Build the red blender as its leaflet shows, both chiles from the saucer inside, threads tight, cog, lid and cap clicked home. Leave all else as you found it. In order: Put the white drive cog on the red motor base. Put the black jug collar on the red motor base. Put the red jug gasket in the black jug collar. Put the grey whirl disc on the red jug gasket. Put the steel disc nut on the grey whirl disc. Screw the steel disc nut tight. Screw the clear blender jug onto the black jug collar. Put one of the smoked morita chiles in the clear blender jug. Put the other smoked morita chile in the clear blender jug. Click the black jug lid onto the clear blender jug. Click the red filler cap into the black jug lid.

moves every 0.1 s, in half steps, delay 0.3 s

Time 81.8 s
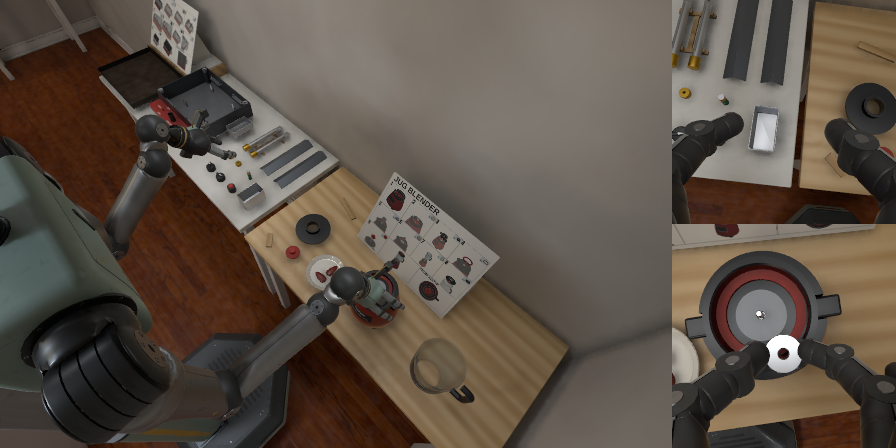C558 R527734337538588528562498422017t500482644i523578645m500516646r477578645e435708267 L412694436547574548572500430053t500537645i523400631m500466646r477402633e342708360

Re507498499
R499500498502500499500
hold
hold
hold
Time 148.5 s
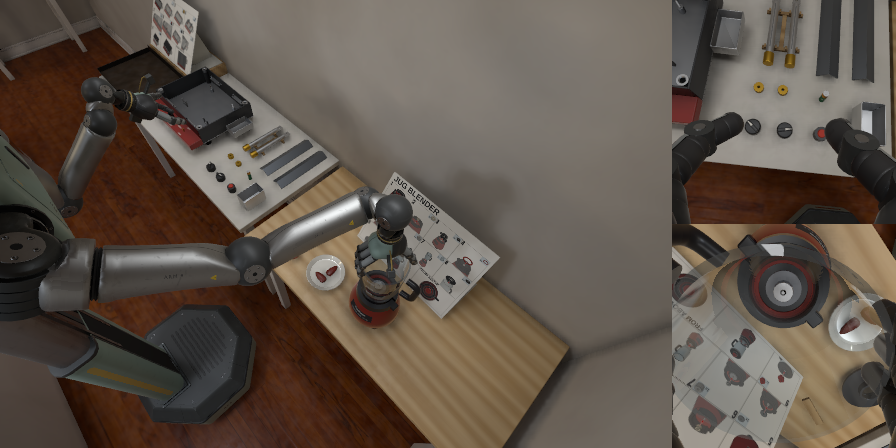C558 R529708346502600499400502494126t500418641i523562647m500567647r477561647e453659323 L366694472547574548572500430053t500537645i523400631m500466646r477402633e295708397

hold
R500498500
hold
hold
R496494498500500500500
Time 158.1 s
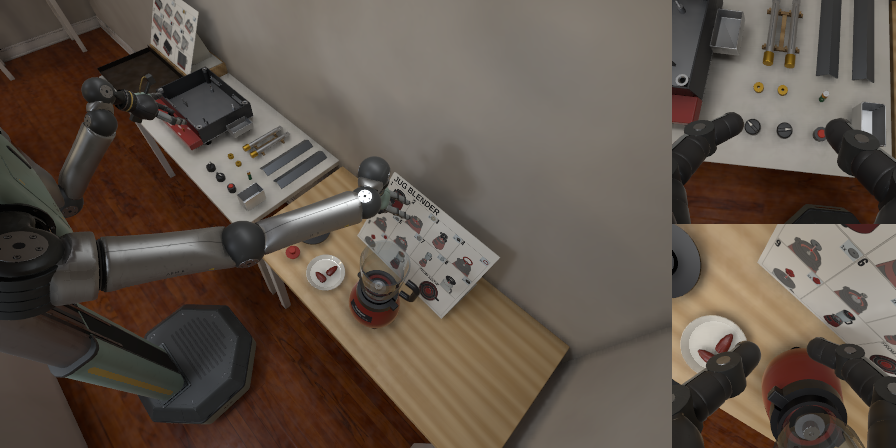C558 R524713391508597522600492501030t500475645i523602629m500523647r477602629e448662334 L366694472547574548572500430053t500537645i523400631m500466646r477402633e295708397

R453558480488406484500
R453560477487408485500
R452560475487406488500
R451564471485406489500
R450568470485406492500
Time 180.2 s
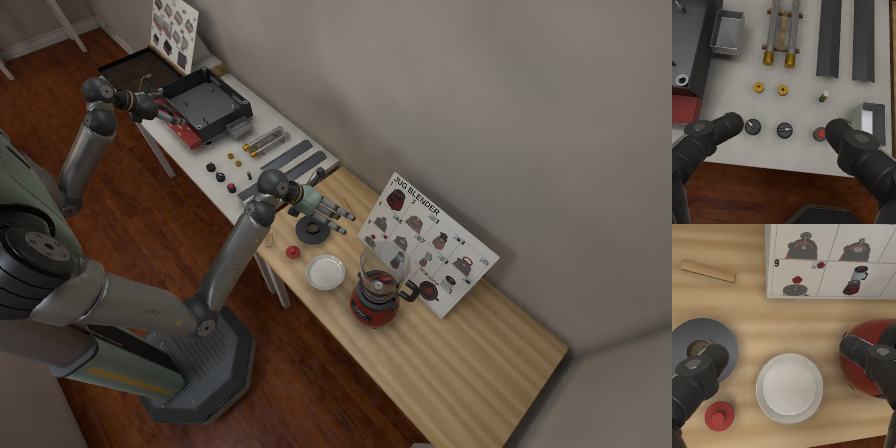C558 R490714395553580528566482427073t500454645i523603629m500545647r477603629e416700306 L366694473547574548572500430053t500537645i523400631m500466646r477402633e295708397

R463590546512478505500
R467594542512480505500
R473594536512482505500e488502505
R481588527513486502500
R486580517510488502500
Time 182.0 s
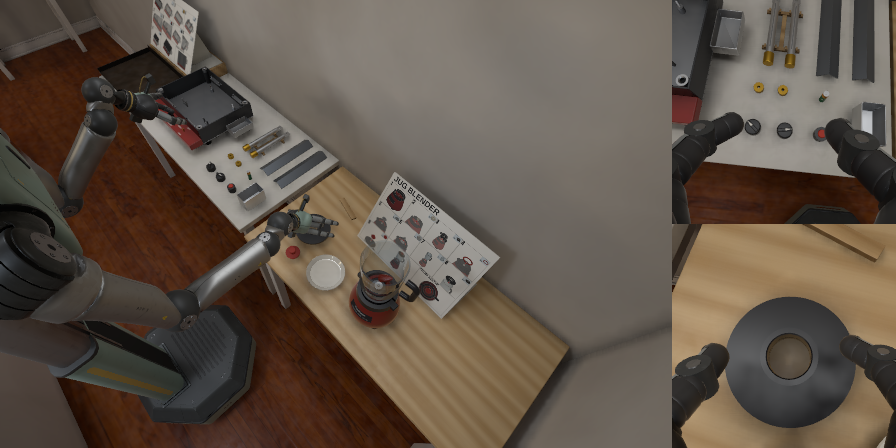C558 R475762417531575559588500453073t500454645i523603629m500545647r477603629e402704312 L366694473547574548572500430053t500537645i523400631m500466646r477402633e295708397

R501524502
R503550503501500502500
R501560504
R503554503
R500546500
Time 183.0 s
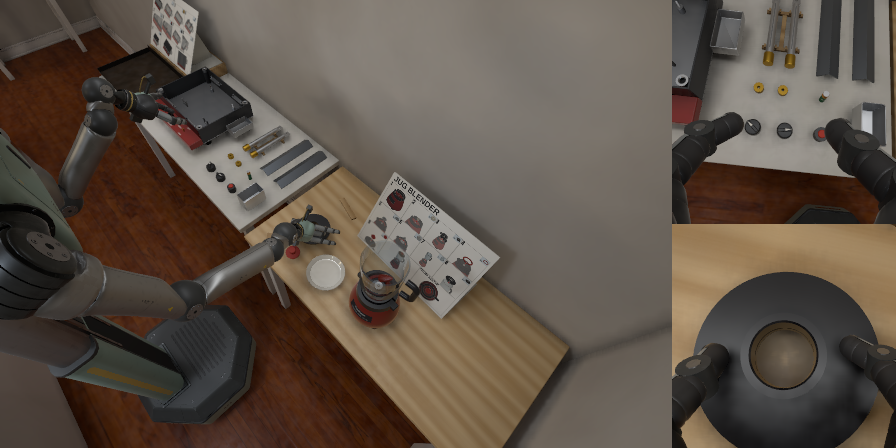C558 R476777418531575559589501454073t500454645i523603629m500545647r477603629e405702317 L366694473547574548572500430053t500537645i523400631m500466646r477402633e295708397

Rt500505500m500495500
Rt500508500m500492500
Rt500511500m500489500
Rt500504500m500497500
Rt500511498i500498501m500483497r500497503
Rt500522495i500496504m500468490r500494505
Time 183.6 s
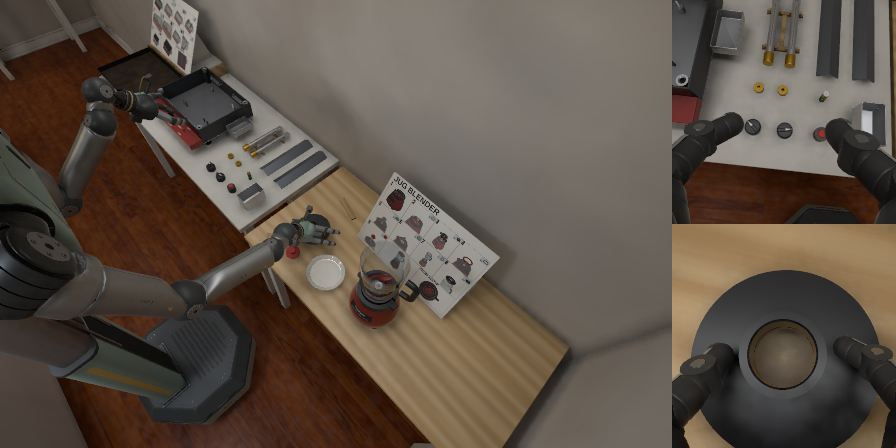C558 R476778418531575559588500453062t500459645i523603629m500539647r477603629e405702318 L366694473547574548572500430053t500537645i523400631m500466646r477402633e295708397

Rt500529491i500494505m500459483r500494505
R499494498t500528492i500494505m500462485r500494505
R499470496500502500500i500494505m500463486r500494505e501504486
R499442490498504501500t500525493i500494505m500465487r500494505e495506476
R503414479496510501500t500524494i500493505m500466489r500494504
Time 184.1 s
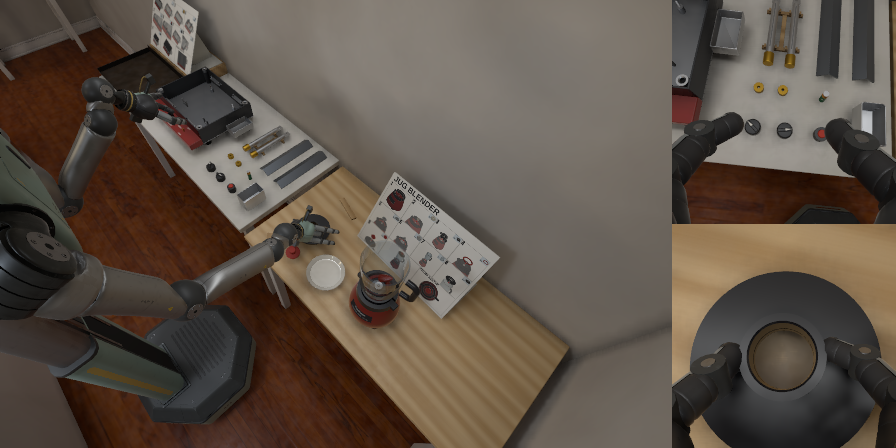C558 R476778418531575559588501453049t500465644i523598633m500531646r477597633e405702318 L366694473547574548572500430053t500537645i523400631m500466646r477402633e295708397

R508398472493516504500t500523494i500495503m500467489r500496503
R512394465491522508500m500468490r500497502
R515396463491526508500t500521495i500497502m500469490r500497502
R520398462490530506500i500495503r500499501
R521398458488534505500r500499501
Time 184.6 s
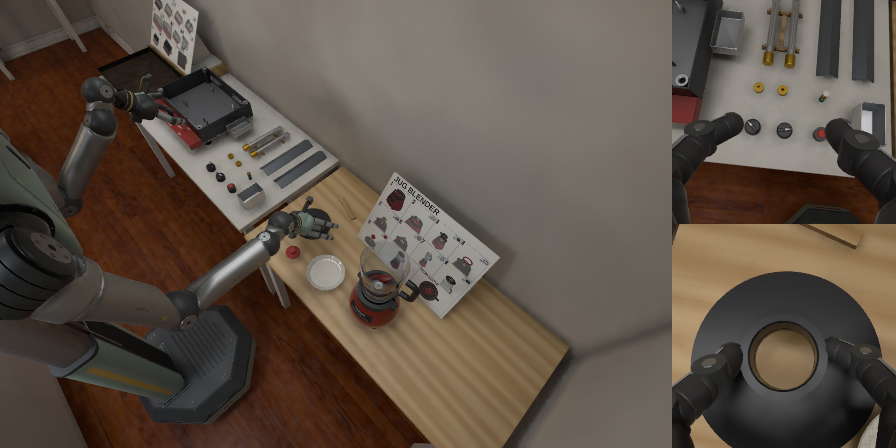C558 R478759413534578553584501445049t500465644i523589640m500532646r477590639e402704312 L366694472547574548572500430053t500537645i523400631m500466646r477402633e295708397

R524398455488536505500t500520495i500497501m500470490r500500499
R527404452490536504500i500498501
R530408452493536501500i500497501r500499500
R532410451494538500500i500496502r500494503
R535414449496538498500
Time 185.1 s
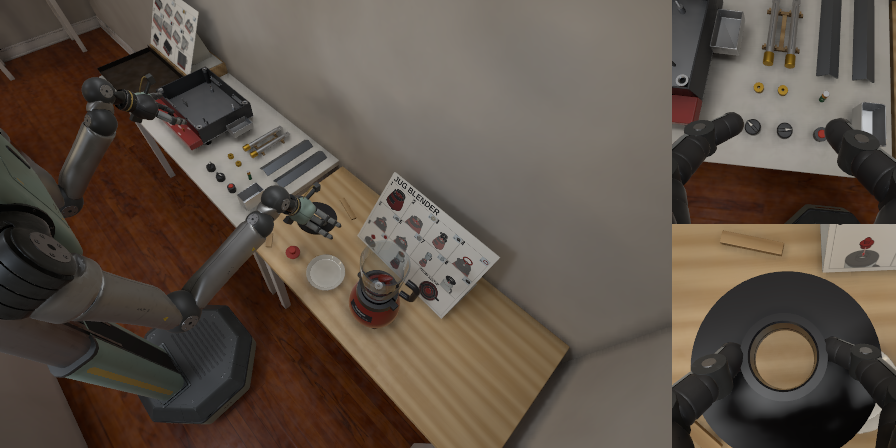C558 R483732401542584534564499423049t500465644i523583643m500532646r477587641e403704311 L366694473547574548572500430053t500537645i523400631m500466646r477402633e295708397

R539416447497538497500i500497501r500494503
R544420443498538494500r500495502
R545422442499538493500e562462483
R550426438502536490500
R557430434504536489500
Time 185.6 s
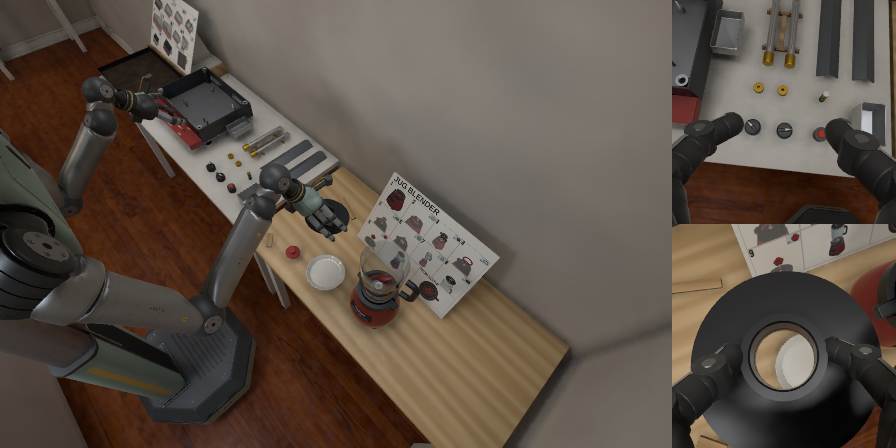C558 R493709387552584514534495406049t500465644i523579645m500532646r477581644e420698307 L366694473547574548572500430053t500537645i523400631m500466646r477402633e295708397

R561442433504532489500
R566452432505530490500
R564470436505526490500
R558490444503520492500
R542512460502514493500
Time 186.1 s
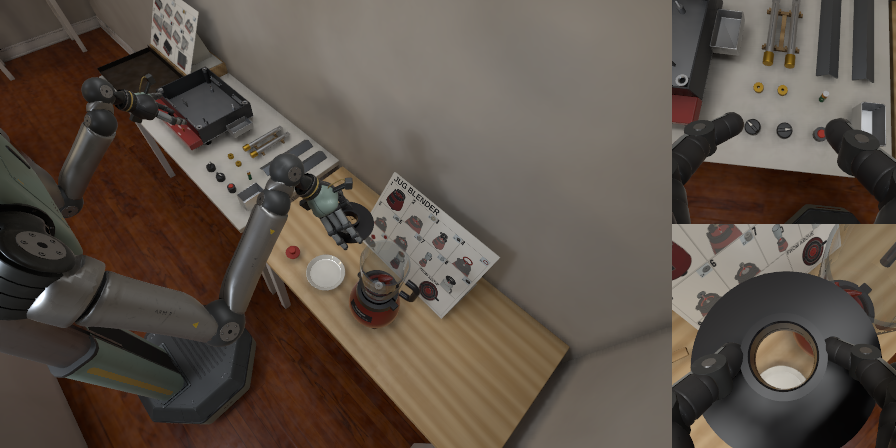C558 R509691370562579498501496400049t500465644i523578645m500532646r477578645e435687300 L366694472547574548572500430053t500537645i523400631m500466646r477402633e295708396

R526522475502510493500
R509518489
hold
R496498498500500500500
hold
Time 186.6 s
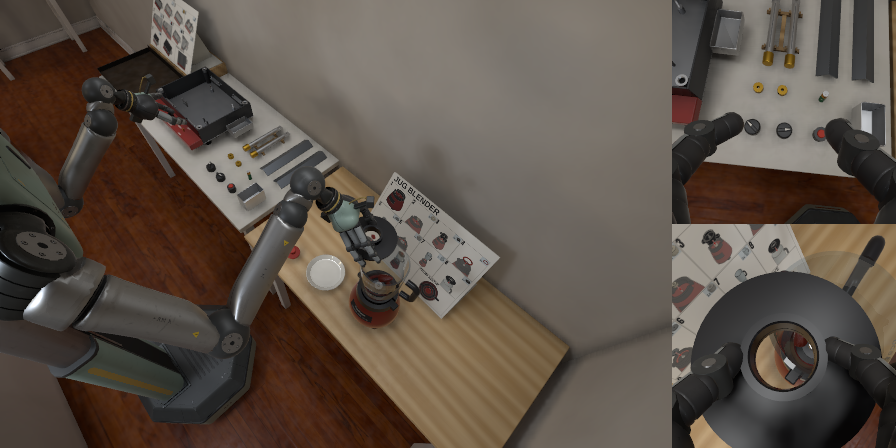C558 R521692358566575490486500401049t500465644i523578645m500532646r477578645e439683293 L366694472547574548572500430053t500537645i523400631m500466646r477402633e295708396

R499496496
R512490477
R524486455
R531490444
R529500445
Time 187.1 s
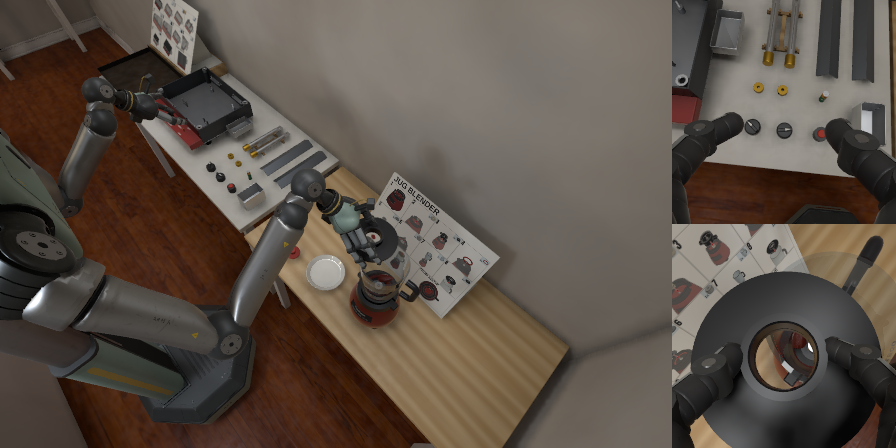C558 R522692357565575490486500401049t500465644i523578645m500532646r477578645e439684292 L366694472547574548572500430053t500537645i523400631m500466646r477402633e295708396

R521514460
R510522481
R500516494
hold
hold
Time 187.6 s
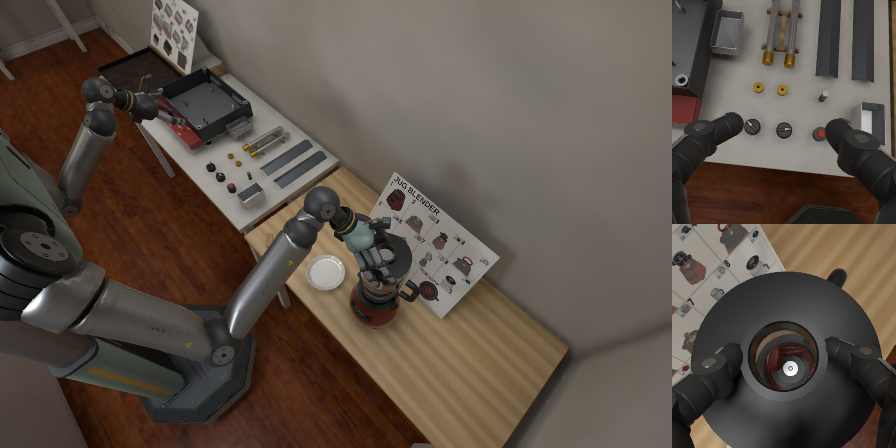C558 R529694345565575490486500401049t500465644i523578645m500532646r477578645e436686290 L366694472547574548572500430053t500537645i523400631m500466646r477402633e295708396

hold
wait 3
R496496501
hold
hold
hold
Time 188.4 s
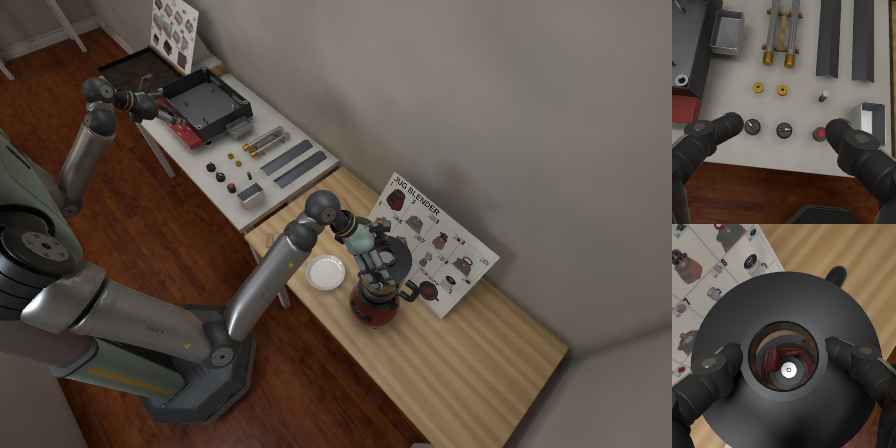C558 R529695345565575490486500401049t500465644i523578645m500532646r477578645e435687289 L366694472547574548572500430053t500537645i523400631m500466646r477402633e295708397

hold
R499500498
R499504498
R499508498
R497510500
R497508500
R497508500
R496508498
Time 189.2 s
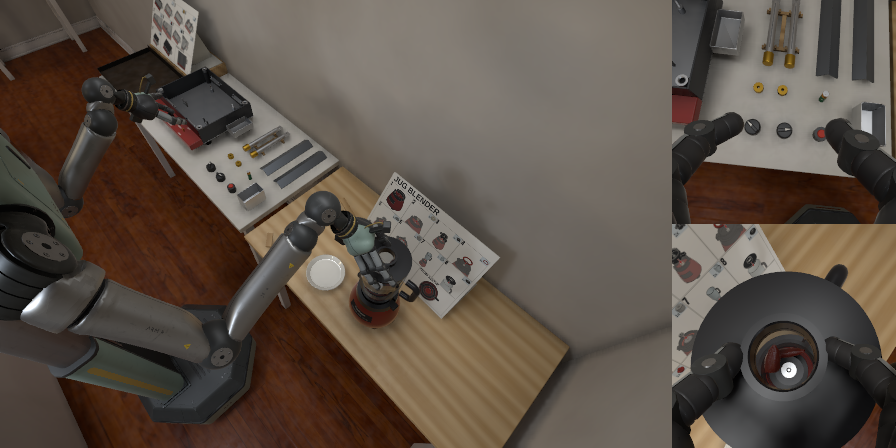C558 R530696345565575490486500401049t500465644i523578645m500532646r477578645e435687289 L366694472547574548572500430053t500537645i523400631m500466646r477402633e295708397

R494510500
R497496500
hold
hold
hold
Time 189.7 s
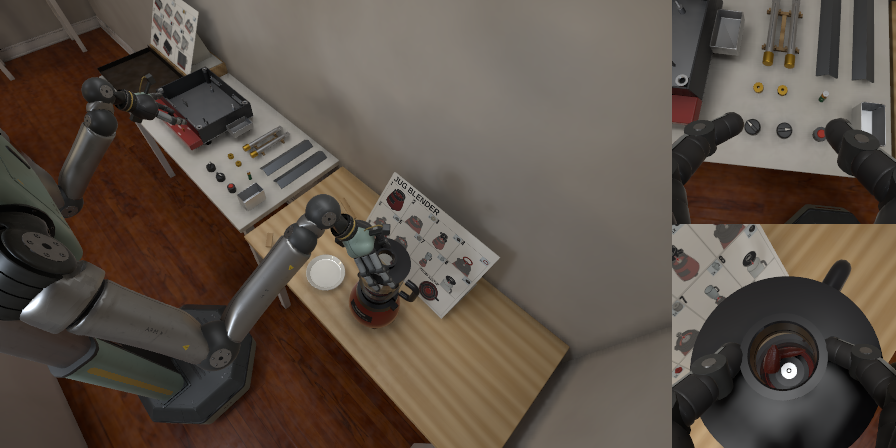C558 R530698345566575490486500401049t500465644i523578645m500532646r477578645e434687288 L366694472547574548572500430053t500537645i523400631m500466646r477402633e295708396

hold
hold
R494502500t500514497m500478494
R494506500t500504499m500493499
R497510500t500499500m500500501
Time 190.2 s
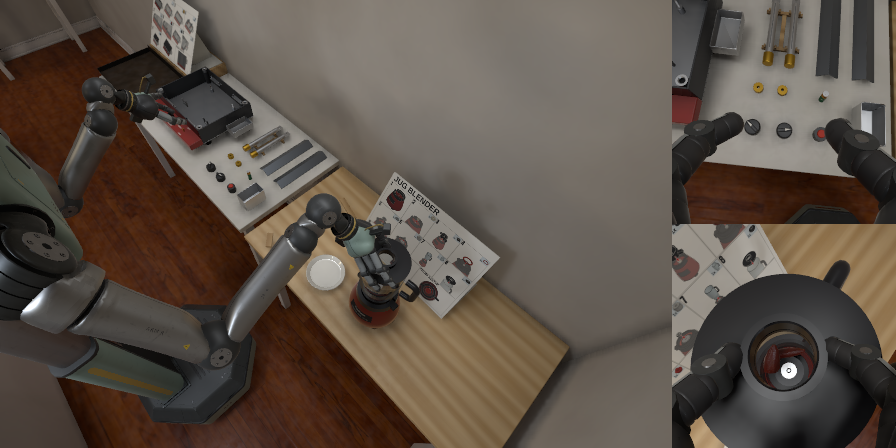C558 R530698345565575490486500401049t500465644i523578645m500532646r477578645e434687288 L366694472547574548572500430053t500537645i523400631m500466646r477402633e295708397

R497512500m500501500
R496516498t500499500
R496518498t500499500m500501500
Rt500497500m500503500
R494518500t500496500
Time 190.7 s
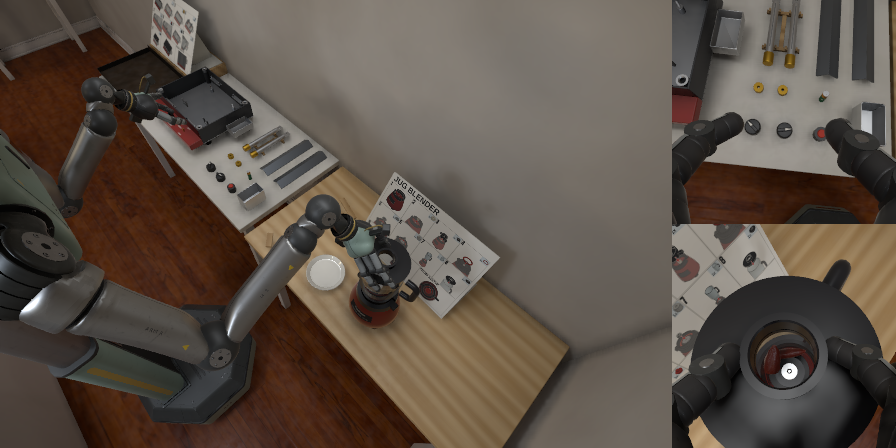C558 R530699345566574490485500401052t500464644i523578645m500534646r477578645e434687288 L366694472547574548572500430053t500537645i523400631m500466646r477402633e295708396

Rm500504501
Rt500495501
Rm500505501
R496522498t500495501
R496526498m500506502
R494526500t500494501m500507502
hold
Rt500493501
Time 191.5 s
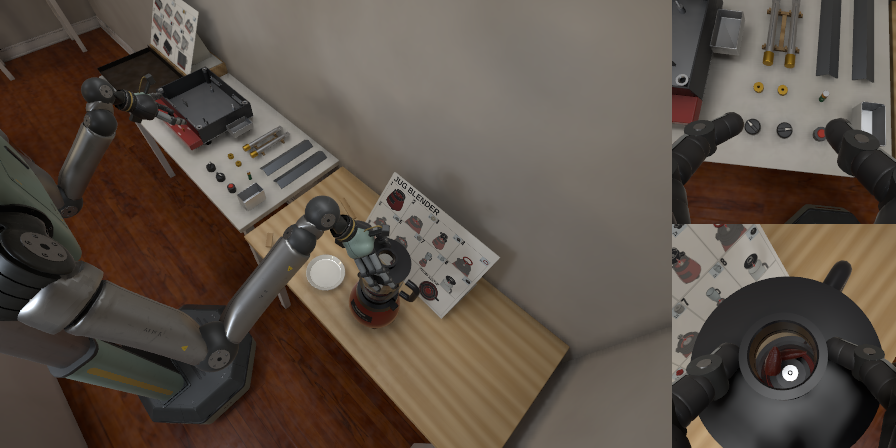C558 R530699345567574491486501401053t500463644i523578645m500534645r477578645e434688288 L366694472547574548572500430053t500537645i523400631m500466646r477402633e295708397

Rm500508502
Rt500493501
R494526500498506504500t500492501m500509502
R494528500500510506500
R494528500500512506500t500492501m500509502
R494528500500512506500m500509502
R495528497500510506500t500495501m500509502
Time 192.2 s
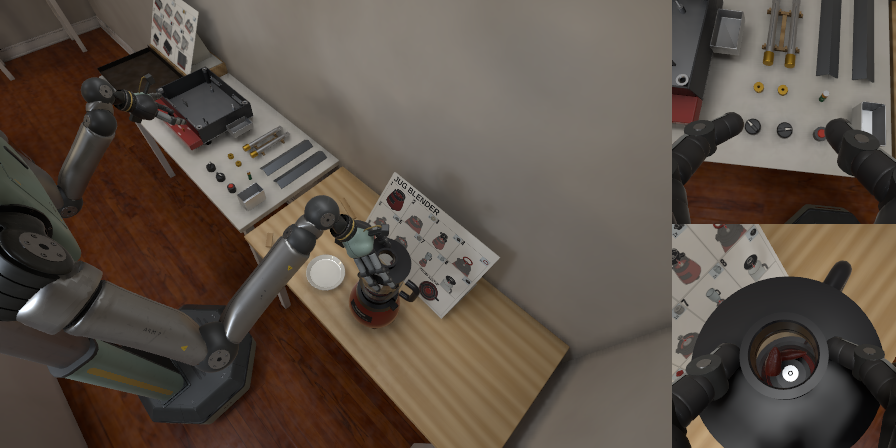C558 R530699345567573490484501401055t500462644i523578645m500535646r477578645e435687287 L365694472547574548572500430053t500537645i523400631m500466646r477402633e295708397

Rt500496501
Ri500525484m500503501r500524484
Rt500507500i500522486m500488499r500522487
Rt500519497i500511493m500473493r500512493
R493530498501508504500t500530494i500496503m500459485r500495504
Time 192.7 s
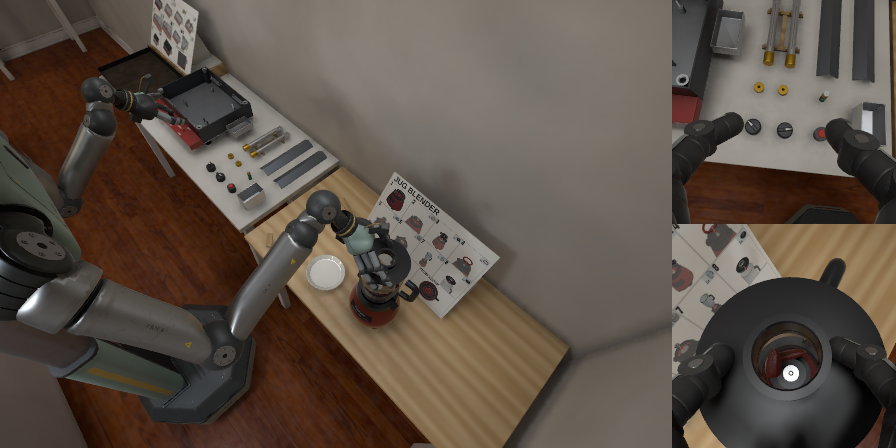C558 R530699345566574485478500402061t500457645i523578645m500536647r477578645e438684288 L365694473547574548572500430053t500537645i523400631m500466646r477402633e295708397

R494530500500512506500t500530493m500459484r500494505
R494530502498512504500t500528493i500493505m500462485r500493505
R494530502498514504500t500521495i500493504m500468490r500494504
Rt500514498i500493504m500477495
R494530500t500508499i500493504m500483497r500495503
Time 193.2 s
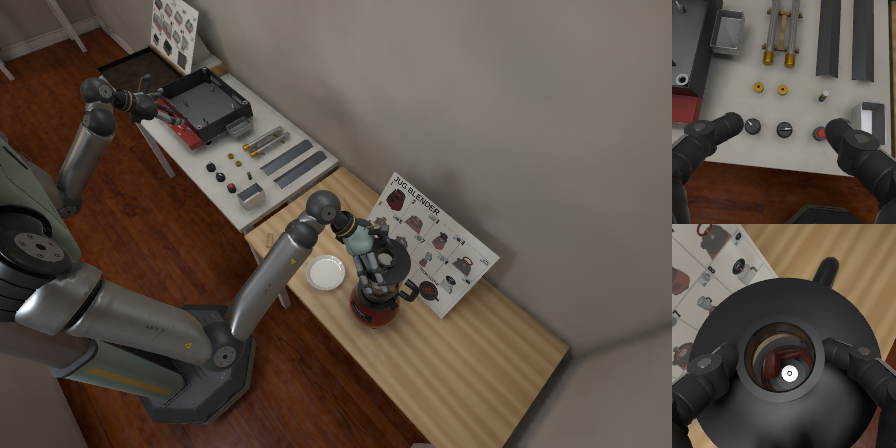C558 R530699344565574483474501403049t500464644i523593637m500530645r477593637e439683287 L365694472547574548572500430053t500537645i523400631m500466646r477402633e295708397

Rt500505500i500493504m500487498
Rt500503501i500494503m500490499r500497502
Rt500501501i500498501m500493500r500499500
R494530500500498506500t500500501i500504498m500495500r500503498
R494530500500492506500t500499501i500508495m500496500r500505496
